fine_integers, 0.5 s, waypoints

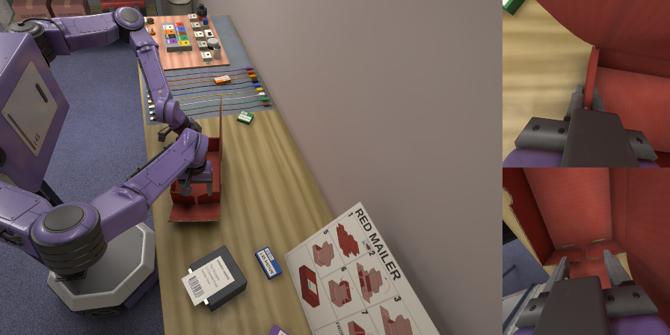R 511 -123 82, 1 0 -100, 100 -8 1, 65. L 536 109 24, 51 -1 -86, -8 -100 -4, 16. Base. Camera 539 -612 832, 16 60 -79, 98 -15 9
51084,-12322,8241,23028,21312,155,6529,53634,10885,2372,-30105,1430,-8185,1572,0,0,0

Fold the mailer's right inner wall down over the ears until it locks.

50703,-14613,13385,27023,17052,1495,6633,53952,10820,1544,-29868,1394,-8541,0,3,0,0
